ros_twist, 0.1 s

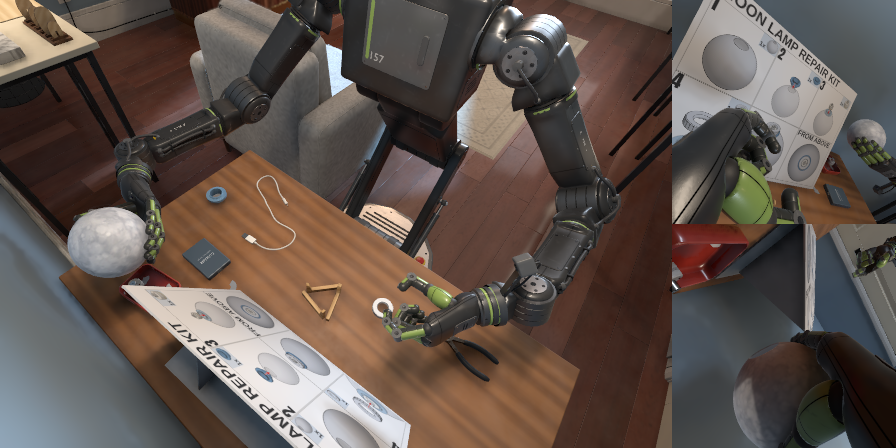R 684 -203 174, 92 32 25, -27 94 -22, 96, tips -5 -6 121, 23 123 115, 3 123 122, -14 120 117, -29 108 99. L 474 242 170, 10 -97 -21, -100 -10 -1, 25, tips 16 -19 106, 16 -74 108, 6 -44 74, -10 -40 66, -22 -39 60. Base. Camera 737 298 699, -50 -33 -80, -60 80 5

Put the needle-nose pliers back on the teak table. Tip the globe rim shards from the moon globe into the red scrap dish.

right_twist: {linear: {x: -0.018, y: 0.008, z: 0.021}, angular: {x: 0.66, y: 0.25, z: 0.00}}
right_gripper: {position: 0.096}
right_thumb: {thumb_x: 0.000, thumb_y: 0.000, thumb_z: 0.000}
right_index: {index_x: 0.000, index_y: 0.000, index_z: 0.000}
right_middle: {middle_x: 0.000, middle_y: 0.000, middle_z: 0.000}
right_ring: {ring_x: 0.000, ring_y: 0.000, ring_z: 0.000}
right_little: {little_x: 0.000, little_y: 0.000, little_z: 0.000}
left_twist: {linear: {x: 0.000, y: 0.000, z: 0.000}, angular: {x: 0.00, y: 0.00, z: 0.00}}
left_gripper: {position: 0.025}
left_thumb: {thumb_x: 0.000, thumb_y: 0.000, thumb_z: 0.000}
left_index: {index_x: 0.000, index_y: 0.000, index_z: 0.000}
left_middle: {middle_x: 0.000, middle_y: 0.000, middle_z: 0.000}
left_ring: {ring_x: 0.000, ring_y: 0.000, ring_z: 0.000}
left_little: {little_x: 0.000, little_y: 0.000, little_z: 0.000}
cmd_vel: {linear: {x: 0.000, y: 0.000}, angular: {z: 0.00}}
